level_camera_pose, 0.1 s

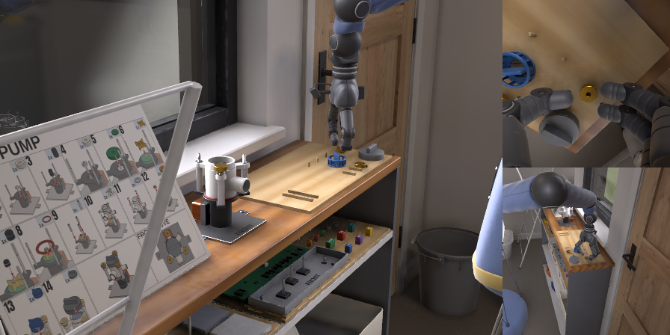R 230 542 1798, 1 100 0, -5 0 100, 32, tips 0 -28 159, 15 26 160, -15 26 160. Camera 1427, 0 32 95, 100 0 0
R557635700501600500495500600032t500500500i500500500m500500500

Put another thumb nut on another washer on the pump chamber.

R557638700501600500495500600032
